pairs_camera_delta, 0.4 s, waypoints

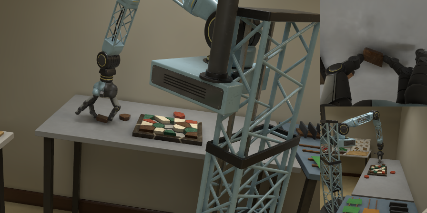R -278 42 1769, -15 93 34, -98 -17 4, 52, tips 0 -39 176, 30 116 164, 0 36 178, -30 113 167. Base. Camera 681, 11 -94 -33

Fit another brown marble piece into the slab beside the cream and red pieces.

position x=+13 y=-37 z=-13 rotation rx=+0.3 ry=+0.6 rz=+0.6 grip=-15 thumb thumb_x=+0 thumb_y=+7 thumb_z=-1 index index_x=+0 index_y=-12 index_z=+8 middle middle_x=+0 middle_y=-13 middle_z=-2 ring ring_x=+0 ring_y=-5 ring_z=+3 | base forward=+0 left=+0 turn_left=+0.0
